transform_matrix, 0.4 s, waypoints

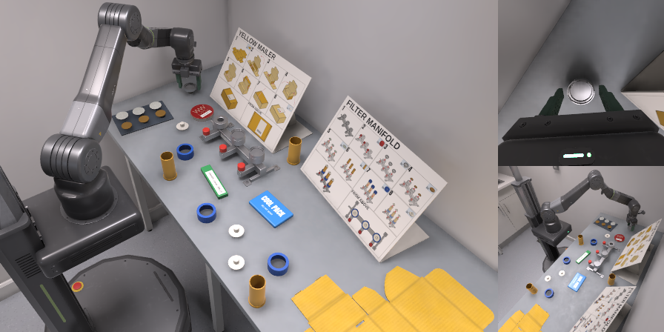R 634 415 36, 6 6 -100, 72 -70 0, 69. Base. Camera -38 -951 1087, 41 57 -71, 82 -58 0
matrix: 0.696 0.715 0.063 0.634 0.712 -0.699 0.062 0.415 0.088 0.002 -0.996 0.036; gripper: 0.069
base: 0.000 0.000 0.000

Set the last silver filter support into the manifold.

matrix: 0.694 0.717 0.062 0.634 0.715 -0.697 0.062 0.414 0.088 0.002 -0.996 0.038; gripper: 0.048
